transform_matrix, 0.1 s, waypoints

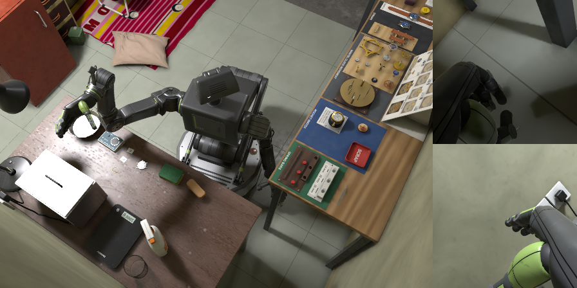R 489 -303 1197, 84 53 -7, 54 -84 6, 96, tips 15 -12 123, 21 106 124, 4 106 125, -13 107 122, -28 104 102. L 102 400 47, 5 -4 -100, -54 -84 1, 2, tips 18 -35 107, 18 -60 108, 6 -44 74, -10 -40 66, -22 -39 59. Base. Camera 892 401 2338, -40 -19 -90, -36 93 -3
right matrix: 0.028 0.536 0.844 0.489 0.084 -0.843 0.532 -0.303 0.996 0.056 -0.068 1.197; gripper: 0.096; thumb: 0.015 -0.012 0.123; index: 0.021 0.106 0.124; middle: 0.004 0.106 0.125; ring: -0.013 0.107 0.122; little: -0.028 0.104 0.102
left matrix: 0.837 -0.544 0.048 0.102 -0.543 -0.839 -0.042 0.400 0.063 0.009 -0.998 0.047; gripper: 0.002; thumb: 0.018 -0.035 0.107; index: 0.018 -0.060 0.108; middle: 0.006 -0.044 0.074; ring: -0.010 -0.040 0.066; little: -0.022 -0.039 0.059
base: 0.000 0.000 0.000

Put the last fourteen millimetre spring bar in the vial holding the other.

right matrix: 0.028 0.543 0.839 0.489 0.084 -0.838 0.539 -0.303 0.996 0.056 -0.069 1.196
left matrix: 0.830 -0.556 0.036 0.094 -0.552 -0.829 -0.087 0.393 0.078 0.052 -0.996 0.036; gripper: 0.001; index: 0.018 -0.060 0.109; middle: 0.006 -0.043 0.075; little: -0.021 -0.039 0.059
base: -0.001 0.000 0.000
